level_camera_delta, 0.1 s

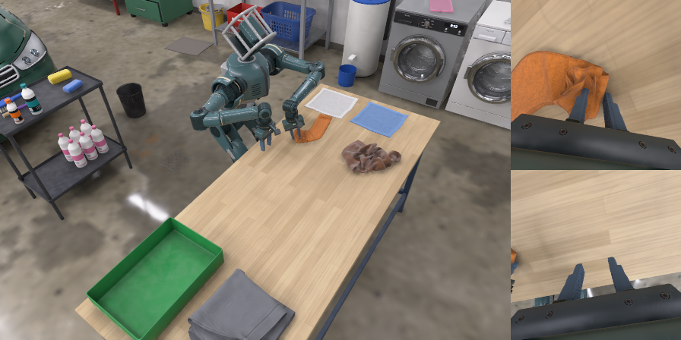R -1 1206 1418, 1 100 0, -59 0 -81, 42. L 168 1330 1640, 19 98 4, -96 20 -21, 26. Base. Camera 1350, -3 69 72, 100 4 0

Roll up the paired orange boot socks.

L502501500500500503496 B500500500
